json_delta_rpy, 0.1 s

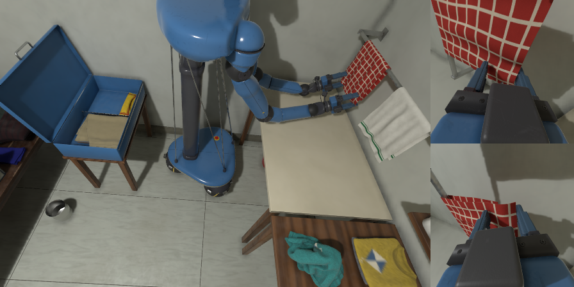R 767 -60 488, 87 -1 50, 50 -1 -87, 58. L 761 112 493, 86 -2 50, 50 -1 -86, 60. Base. Camera -48 -942 1215, 7 58 -81, 99 2 10

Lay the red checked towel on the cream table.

{"right": {"position": {"x": -0.1, "y": 0.1, "z": 1.2}}, "left": {"position": {"x": -0.3, "y": -0.4, "z": 0.7}}}
